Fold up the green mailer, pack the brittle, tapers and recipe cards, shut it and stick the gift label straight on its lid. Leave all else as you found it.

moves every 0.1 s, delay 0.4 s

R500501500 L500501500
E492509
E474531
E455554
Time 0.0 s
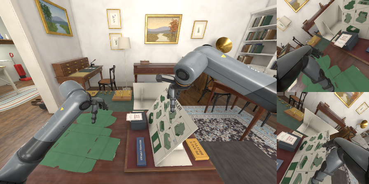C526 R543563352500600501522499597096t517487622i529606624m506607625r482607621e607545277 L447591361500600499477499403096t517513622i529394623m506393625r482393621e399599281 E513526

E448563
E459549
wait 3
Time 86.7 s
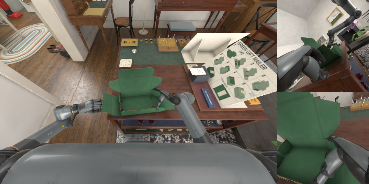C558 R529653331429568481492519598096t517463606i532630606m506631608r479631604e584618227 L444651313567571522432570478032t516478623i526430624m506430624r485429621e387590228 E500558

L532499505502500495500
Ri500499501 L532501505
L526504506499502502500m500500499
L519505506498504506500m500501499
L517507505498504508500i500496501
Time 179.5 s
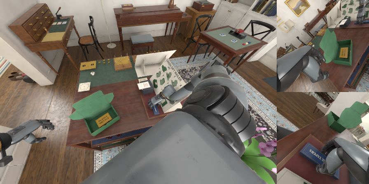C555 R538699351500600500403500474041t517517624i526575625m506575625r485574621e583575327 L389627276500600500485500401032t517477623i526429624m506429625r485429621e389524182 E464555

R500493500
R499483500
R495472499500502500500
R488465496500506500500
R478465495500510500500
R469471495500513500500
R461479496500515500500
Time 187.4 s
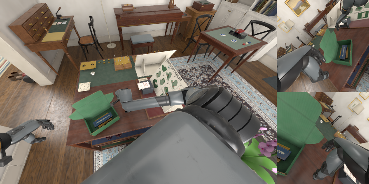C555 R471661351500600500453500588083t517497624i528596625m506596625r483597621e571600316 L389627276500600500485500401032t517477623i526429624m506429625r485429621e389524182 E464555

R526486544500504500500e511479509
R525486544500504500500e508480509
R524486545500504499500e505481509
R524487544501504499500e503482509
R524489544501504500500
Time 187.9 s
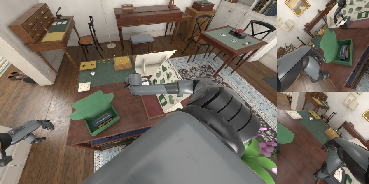C555 R485653375500600500459500591083t517497624i528596625m506596625r483597621e580588321 L389627276500600500485500401032t517477623i526429624m506429625r485429621e389524182 E464555

R523490544500504500500
R522491544500504500500
R522492544501504500500
R521495544501504500500
R519496543500504500500
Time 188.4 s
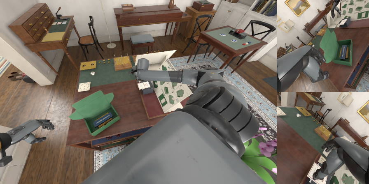C555 R498646399500600499466501594083t517497624i528596625m506596625r483597621e580580326 L389627276500600500485500401032t517477623i526429624m506429625r485429621e389524182 E464555

R519497542500504500500
R518498541501504500500
R516498537501504500500
R509499522
R503501507
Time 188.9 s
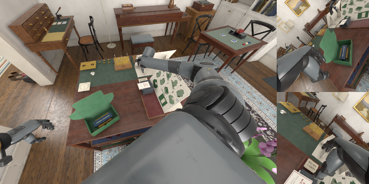C555 R509642424500600499473501596083t517497624i528596625m506596625r483597621e573578331 L389627276500600500485500401032t517477623i526429624m506429625r485429621e389524182 E464555

hold
hold
hold
hold
R500503500 L501504501
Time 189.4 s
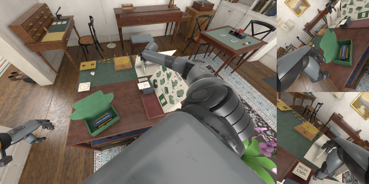C555 R514641434500600499477500597083t517497624i528596625m506596625r483597621e567578334 L389627276500600500485500401032t517477623i526429624m506429625r485429621e389524182 E464555

R500507500e502502501 L501508501e501507497
R500514500e502509501 L500514500e501514497
R500520500e501516501 L501521499e501518498
R500525500e500520500 L501526501e500521501
R500526500e500521500 L501528501e499522501
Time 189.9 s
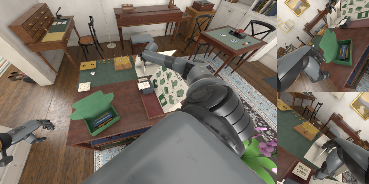C555 R514642434500600500477500597083t517497624i528596625m506596625r483597621e567578334 L389627276500600500485500401032t517477623i526429624m506429625r485429621e389524182 E464555

R500523500e500519500 L500524501e500521499
R500519500e501517501 L500520500e501518498
R500519500e501517501 L501520499e501517498
R500520500e501518501 L501521500e501518499
R500521500e501519500 L501522500e501519498
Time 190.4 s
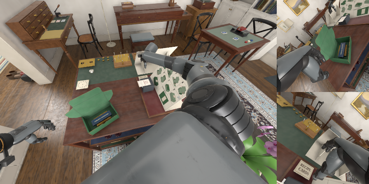C555 R514643434500600500477500597083t517497624i528596625m506596625r483597621e566578334 L389629276500600500485500401032t517477623i526429624m506429625r485429621e388525183 E464555

R500520501e501518500 L501521501e501519498
R500521500e501518500 L501521501e501518499
R500520500e501518500 L501521500e501518499
R500520500e502517501 L501521500e501518498
R501519500e502517501 L501520500e502519498
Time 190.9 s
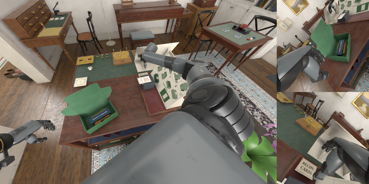C555 R514643434500600500477500597083t517497624i528596625m506596625r483597621e566578334 L389629276500600500485500401032t517477623i526429624m506429625r485429621e388525183 E464555

R500516500e503517500 L501517501e502518496
R500510500e503511501 L500511501e503512496
hold
L501502500
hold
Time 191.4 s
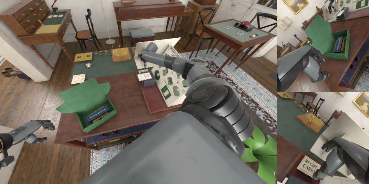C555 R514642434500600500477500597083t517497624i528596625m506596625r483597621e567578334 L389628276500600500485500401032t517477623i526429624m506429625r485429621e389525182 E464555

hold
hold
R497511506500500499500t500495500i501505500m500506500r499506500
R496520512t500490498i501510498m500511500r499507500
R496525509r499507500
R498526503r500505500
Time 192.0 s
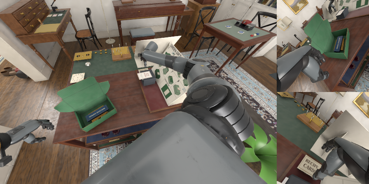C555 R514641434500600500477500597083t517497624i528596625m506596625r483597621e567577334 L389627276500600500485500401032t517477623i526429624m506429625r485429621e389524182 E464555

R500526500
R501525500r500502500
R500524500
R500522500
R500520500
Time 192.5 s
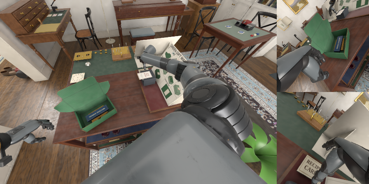C555 R513652437501600499477501597096t517487622i529604624m506607625r482606621e557582335 L389627276500600500485500401032t517477623i526429624m506429625r485429621e389524182 E464555

R500517500
R500510501
hold
hold
Rt500503501i500498501m500497500r500497500
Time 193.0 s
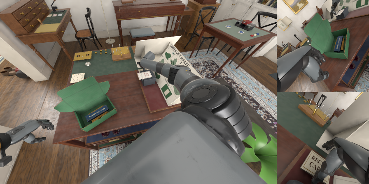C555 R513663437500600499477501597096t517487622i529604624m506607625r482607621e550586334 L389627276500600500485500401032t517477623i526429624m506429625r485429621e389524182 E464555

Rt500508502i499492501m500492500r501492500
Rt500511502i499489501m500488500r501488500
Rt500498500i499489500m500489500r501489500
Ri499491499m500489499r501489500
Ri499491500m500488500r501489500
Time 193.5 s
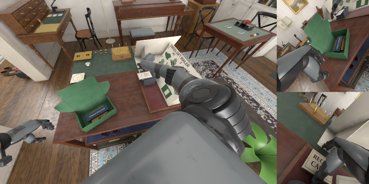C555 R513665437500600500477500597096t517488622i529603625m506606625r482605621e548587334 L389627276500600500485500401032t517477623i526429624m506429625r485429621e389524182 E464555

Ri499490500m500488500r501489500
Rt500508502i500500499m500501500r500494500
Rt500516503i500499500m500501500r500496500
Rt500510502i500497500m500495500r500497500
Rt500510500m500495500r500496500
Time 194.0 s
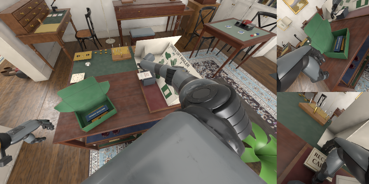C555 R513665437501600500477500597080t517488622i527584625m506585625r484585621e548587334 L389627276500600500485500401032t517477623i526429624m506429625r485429621e389524182 E464555

Rt500496500i500496500m500495500
Rt500501500m500499500
Rt500507500i500495499m500497499r500496500
Rt501516500i499492499m500496499r500500499
Rt501515500i499492499r500497499
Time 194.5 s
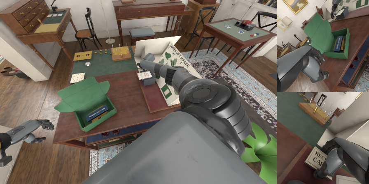C555 R513665437501600500477500597063t517501624i527580625m506581625r484580621e548587334 L389627276500600500485500401032t517477623i526429624m506429625r485429621e389524182 E464555

Rt500515500i499491499m500496500
Rt500515500i499490499m500495500
hold
hold
R500501500t501516500
hold
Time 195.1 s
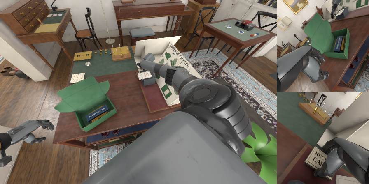C555 R513665437501600500477500597059t517503624i526578625m506579624r485578621e548587334 L389627276500600500485500401032t517477623i526429624m506429625r485429621e389524182 E464555

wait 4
R500501501
hold
R500501501
hold
hold
R500492500
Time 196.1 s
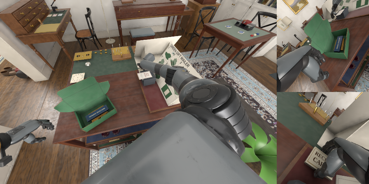C555 R513665437501600500477500597059t516502624i526578625m506578625r485578621e548587334 L389627276500600500485500401032t517477623i526429624m506429625r485429621e389524182 E464555

R500480501
R501467501
R500459499
R497456498e527479503
R494459494e523479503
R490466484499499500500
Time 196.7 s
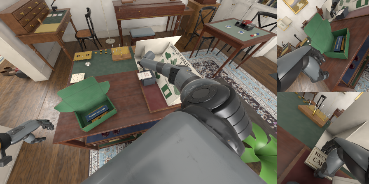C555 R513656437501600500477500597059t516502624i526578625m506578625r485578621e555584335 L389627276500600500485500401032t517477623i526429624m506429625r485429621e389524182 E464555

R487475473499498500500
R485485463500497500500
R484493457500496500500
R483499455499495501500
R482502454499495500500
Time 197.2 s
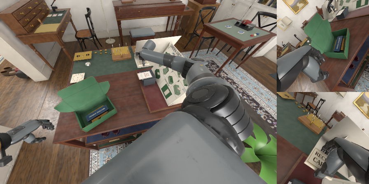C555 R509637432501600500476500597059t516502624i526578625m506578625r485578621e566577335 L389627276500600500485500401032t517477623i526429624m506429625r485429621e389524182 E464555

R481502454499495500500
R480502454499495500500e512496494
R479502453499495500500
R478502453499496500500
R478502453499496500500
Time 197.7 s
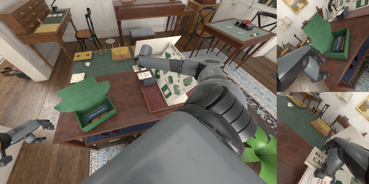C555 R500634408501600501468499595059t516502624i526578625m506578625r485578621e579575330 L389627276500600500485500401032t517477623i526429624m506429625r485429621e389524182 E464555

R477502453499495500500
R476502454499495500500
R476502454499495500500e494508500
R475502454499495500500e491510501
R474501456500496500500e487514501
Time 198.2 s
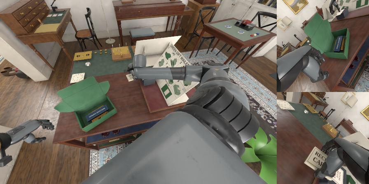C555 R487634380500600501459500591059t516502624i526578625m506578625r485578621e583577326 L389627276500600500485500401032t517477623i526429624m506429625r485429621e389524182 E464555

R472502457500496500500e482517501
R470503458500495500500e478518502
R468503460499495500500e473518503
R466503463499495500500
R464503466500495500500
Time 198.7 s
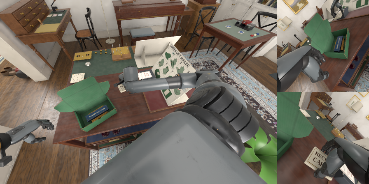C555 R475634358500600501453500588059t516502624i526578625m506578625r485578621e579583325 L389627276500600500485500401032t517477623i526429624m506429625r485429621e389524182 E464555

R462505469500495500500
R462506471499495500500
R462507473500496500500e461510500
R462509476500497501500t502516500m500495498r500498500e461508498
R462511479500497501500e461507495
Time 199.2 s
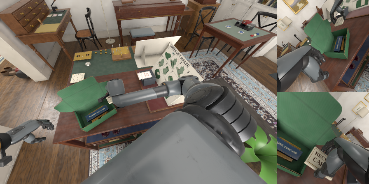C555 R455636335501600500444500583059t516502624i526578625m506578625r485578621e559596326 L389627276500600500485500401032t517477623i526429624m506429625r485429621e389524182 E464555

R463513481e462506493
R466513484e465505492
R479509490
hold
hold
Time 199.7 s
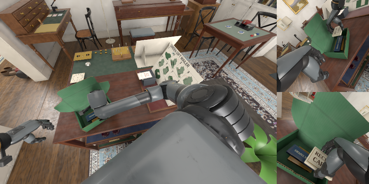C555 R434641322501600500439500580059t517502624i526578625m506578624r485578621e537601323 L389627276500600500485500401032t517477623i526429624m506429625r485429621e389524182 E464555

hold
hold
hold
R494514503t500516500
R490527506
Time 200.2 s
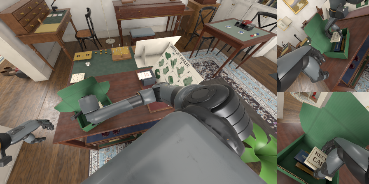C555 R428643320500600500439500580059t517502624i526578625m506578624r485578621e532602321 L389627276500600500485500401032t517477623i526429624m506429625r485429621e389524182 E464555

R493530504
R498527501
R500522500
R500515500t500512500i500493499m500497499e499500499
R501509500t500504501i500498500m500499500r500499500e499498501
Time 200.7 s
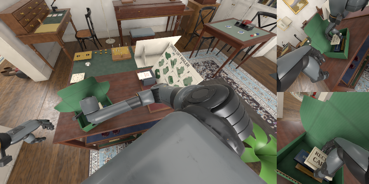C555 R426652321500600500439500580059t517502624i526578625m506578624r485578621e530604319 L389627276500600500485500401032t517477623i526429624m506429625r485429621e389524182 E464555

R501504500t500499500i500501500m500501500r500501500
Rt500499500i500502500r500502500
Rt500499500i500502500m500502500r500503500
Rt500498500i500502500m500503500r500503500
Rt500495500i501507500m500507500r499507500
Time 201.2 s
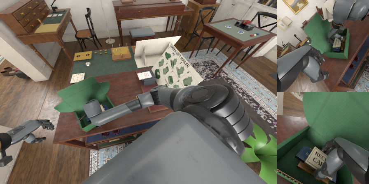C555 R426659321500600500439500580061t517501624i526578625m506578624r485578621e530605318 L389627276500600500485500401032t517477623i526429624m506429625r485429621e389524182 E464555

Rt500490499i502516500m500517500r498517500
Rt500493499
Rt500498500i501510500r499511500
Rt500502501m500506501
Rt500504501i500502500r500501500
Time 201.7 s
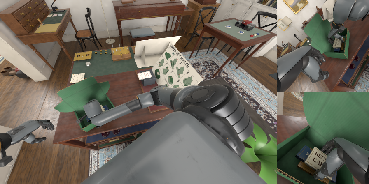C555 R426659321500600500439500579076t516494624i527587625m506587624r484587621e530605318 L389627276500600500485500401032t517477623i526429624m506429625r485429621e389524182 E464555

Rm500503500
hold
Rt500501500
hold
hold
R500499500 L501500501
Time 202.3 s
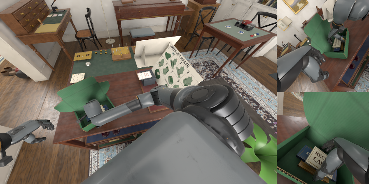C555 R426659321500600500439500580086t517495624i528598625m506599625r483598621e530605318 L389627276500600500485500401032t517477623i526429624m506429625r485429621e389524182 E464555

R500494500e499493501 L501496501e501494498
R500488501e499486501 L501489500e501486498
R500482501e499480501 L501482500e501480498
R500477500m500500499e499478501 L501477500e502477497
R500475500e499477502 L501476500e502477496
R500477500m500499500e499478502 L500478501e502478497
R500481500e499479501 L500482501e501479499
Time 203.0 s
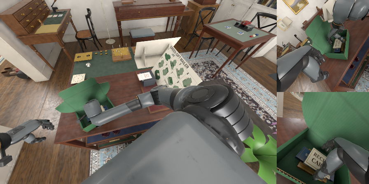C555 R426659321500600500439500580086t517495624i528598625m506599625r483598621e530606318 L389627276500600500485500401032t517477623i526429624m506429625r485429621e389525182 E464555

R500481500e499479500 L500482501e501479498
R500481500e499479500 L500481500e501479498
R500481499e499479500 L501481500e501479499
R500481499e499479501 L501481500e501479499
R500481500e499479501 L501481501e501479498
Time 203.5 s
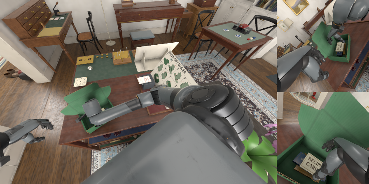C555 R426657322500600500439500580086t517496624i528598625m506598624r483598621e530604318 L389625276500600500485500401032t517477623i526429624m506429625r485429621e390524181 E464555

R500481500e499479501 L501482501e501480498
R500482500e499479500 L501483500e501480499
R500485500e499479500 L501485500e500479500
R500490500e499482499 L500490500e499482502
R500496500e499490500 L500496500
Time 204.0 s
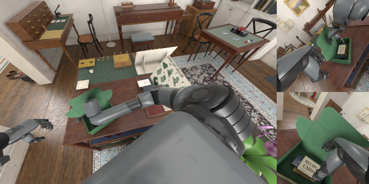C555 R426657321500600500439500580086t517496624i528598625m506598624r483598621e530604319 L389625276500600500485500401032t517477623i526429624m506429625r485429621e390524181 E464555

hold
R500500500
hold
hold
E501500
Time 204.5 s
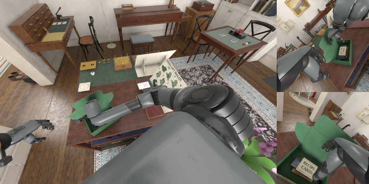C555 R425659321500600500439500579086t517496624i528598625m506598624r483598621e530605318 L389627276500600500485500401032t517477623i526429624m506429625r485429621e389524182 E464555

E516502
L501502501 E545504
E578507
E602508
E609509
E596508
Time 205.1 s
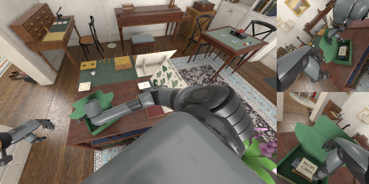C555 R429659324500600500442500582086t517496624i528598625m506598624r483598621e533604317 L391627280500600500481500402032t517477623i526429624m506429625r485429621e387524186 E466555

E566506
hold
hold
hold
hold
